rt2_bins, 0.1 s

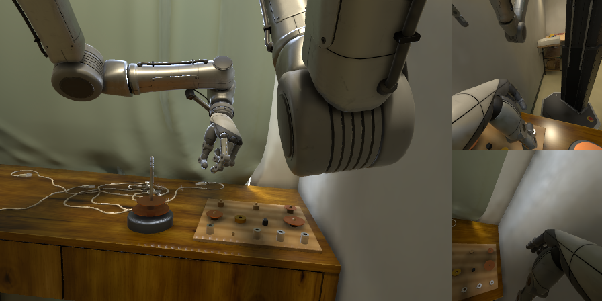R 562 13 370, 0 0 -100, 100 0 0, 104, tips 9 -10 133, 25 112 135, 7 113 135, -11 113 131. L 466 212 156, -37 6 -93, 24 97 -3, 18, tips 16 -27 122, 17 -75 123, 7 -47 80, -11 -43 71. Camera 26 -244 323, 72 67 -18, 68 -73 7

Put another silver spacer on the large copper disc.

0 128 128 128 128 128 128 0 128 128 128 128 128 128 128 128 128 128 128 128 132 121 112 127 128 120 219 128 129 128 128 127 128 128 128 128 129 128 129
